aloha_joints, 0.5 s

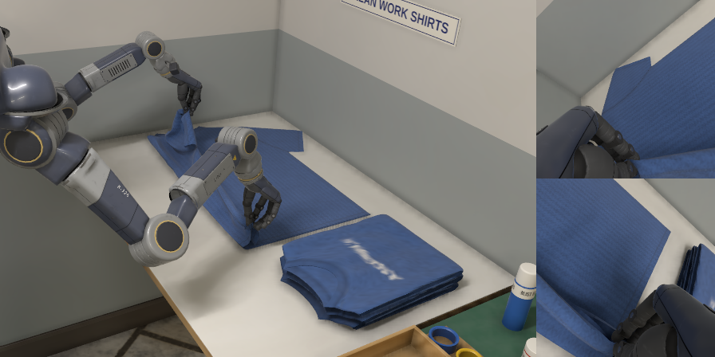R joints 31 49 -56 78 30 -85 26, 572 -184 865, -24 0 -97, 97 0 -24, 0, tips 14 39 124, 22 51 126, 2 49 125, -12 47 122, -28 49 109. L joints 35 55 -36 69 31 -78 1, 648 321 944, -1 0 -100, -100 1 1, 0, tips 14 -41 125, 22 -50 126, 5 -51 125, -12 -47 122, -28 -49 110. Torso joints 579. Base. Camera -146 -1288 1692, 50 73 -47, 84 -53 7
[0.611, 0.960, -0.624, 1.201, 0.540, -1.354, 0.022, 0.00, 0.014, -0.041, 0.125, 0.022, -0.050, 0.126, 0.005, -0.051, 0.125, -0.012, -0.047, 0.122, -0.028, -0.049, 0.110, 0.544, 0.859, -0.975, 1.369, 0.532, -1.491, 0.446, 0.00, 0.014, 0.039, 0.124, 0.022, 0.051, 0.126, 0.002, 0.049, 0.125, -0.012, 0.047, 0.122, -0.028, 0.049, 0.109, 0.579, 0.000, 0.000, 0.000]

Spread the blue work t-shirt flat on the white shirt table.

[0.532, 0.998, -0.616, 0.985, 0.538, -1.199, -0.016, 0.00, 0.020, -0.081, 0.102, 0.018, -0.027, 0.114, 0.005, -0.039, 0.119, -0.012, -0.048, 0.122, -0.028, -0.049, 0.110, 0.492, 0.900, -0.954, 1.256, 0.567, -1.480, 0.423, 0.00, 0.021, 0.076, 0.103, 0.019, 0.027, 0.115, 0.005, 0.041, 0.120, -0.012, 0.047, 0.122, -0.028, 0.049, 0.109, 0.579, 0.000, 0.000, 0.000]
